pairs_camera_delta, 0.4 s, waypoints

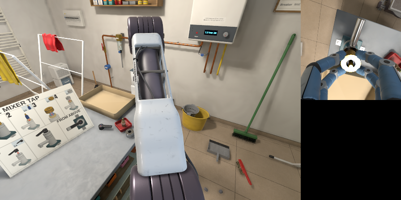R -58 -35 943, 0 83 56, -17 55 -82, 18, tips 19 -17 145, 18 17 145, -18 17 145, -18 -17 145. Camera 643, 0 -82 -57

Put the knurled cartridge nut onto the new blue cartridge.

position x=-1 y=+5 z=+2 grip=-15 thumb thumb_x=-2 thumb_y=+26 thumb_z=-13 index index_x=+3 index_y=-40 index_z=-26 middle middle_x=+3 middle_y=-39 middle_z=-24 ring ring_x=+3 ring_y=+40 ring_z=-26
